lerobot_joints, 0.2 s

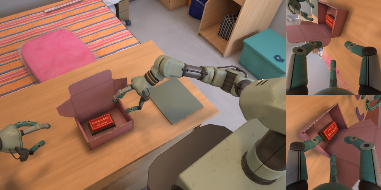R joints 50 31 -55 101 93 -67 49, 535 -1 132, 22 74 -63, 87 15 48, 68, tips 0 -43 147, 35 20 146, -37 21 147. L joints 52 49 -35 63 142 -104 -11, 574 323 168, 16 -79 -60, -63 39 -68, 68, tips 0 42 147, 36 -20 147, -37 -21 147. Torso joints 358. Base. Camera 28 287 943, 48 -37 -80, -59 -80 2
{"right_j1.pos": 50.0, "right_j2.pos": 31.2, "right_j3.pos": -55.2, "right_j4.pos": 100.8, "right_j5.pos": 93.4, "right_j6.pos": -67.0, "right_j7.pos": 48.7, "right_grip.pos": 48, "right_thumb_x.pos": 0.0, "right_thumb_y.pos": -42.6, "right_thumb_z.pos": 147.0, "right_index_x.pos": 35.3, "right_index_y.pos": 20.5, "right_index_z.pos": 146.5, "right_middle_x.pos": -36.7, "right_middle_y.pos": 21.2, "right_middle_z.pos": 147.0, "left_j1.pos": 51.8, "left_j2.pos": 48.9, "left_j3.pos": -34.6, "left_j4.pos": 63.3, "left_j5.pos": 141.8, "left_j6.pos": -104.3, "left_j7.pos": -11.0, "left_grip.pos": 48, "left_thumb_x.pos": 0.0, "left_thumb_y.pos": 42.0, "left_thumb_z.pos": 146.8, "left_index_x.pos": 36.4, "left_index_y.pos": -20.4, "left_index_z.pos": 146.9, "left_middle_x.pos": -36.5, "left_middle_y.pos": -21.3, "left_middle_z.pos": 146.9, "t1.pos": 357.9, "forward.pos": 0.0, "left.pos": 0.0, "turn_left.pos": 0.0}

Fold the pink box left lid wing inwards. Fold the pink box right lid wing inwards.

{"right_j1.pos": 48.6, "right_j2.pos": 39.3, "right_j3.pos": -52.0, "right_j4.pos": 102.3, "right_j5.pos": 102.4, "right_j6.pos": -67.5, "right_j7.pos": 34.2, "right_grip.pos": 48, "right_thumb_x.pos": 0.0, "right_thumb_y.pos": -43.4, "right_thumb_z.pos": 147.0, "right_index_x.pos": 35.3, "right_index_y.pos": 20.4, "right_index_z.pos": 146.5, "right_middle_x.pos": -36.5, "right_middle_y.pos": 21.0, "right_middle_z.pos": 147.0, "left_j1.pos": 55.1, "left_j2.pos": 45.2, "left_j3.pos": -35.7, "left_j4.pos": 58.1, "left_j5.pos": 141.3, "left_j6.pos": -107.9, "left_j7.pos": -14.4, "left_grip.pos": 48, "left_thumb_x.pos": 0.0, "left_thumb_y.pos": 42.4, "left_thumb_z.pos": 146.8, "left_index_x.pos": 36.7, "left_index_y.pos": -20.5, "left_index_z.pos": 146.9, "left_middle_x.pos": -36.7, "left_middle_y.pos": -21.5, "left_middle_z.pos": 146.9, "t1.pos": 357.9, "forward.pos": 0.0, "left.pos": 0.1, "turn_left.pos": 0.0}
